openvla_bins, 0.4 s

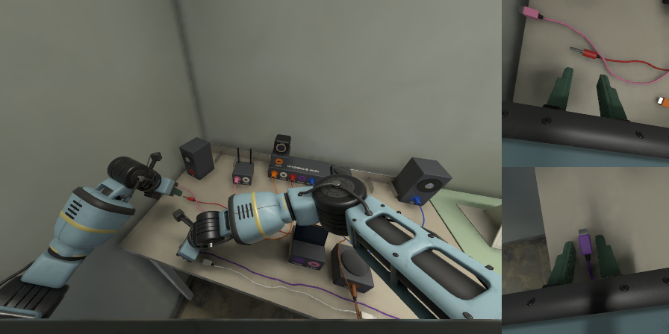R -218 265 562, -55 52 65, 28 -62 73, 28. L -289 94 630, 14 38 91, 96 18 -23, 34. Base. Head 0 40. Camera 590, 0 -76 -64

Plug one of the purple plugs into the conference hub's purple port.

128 134 133 128 128 128 65 128 128 128 128 128 128 78 128 128 128 128 128
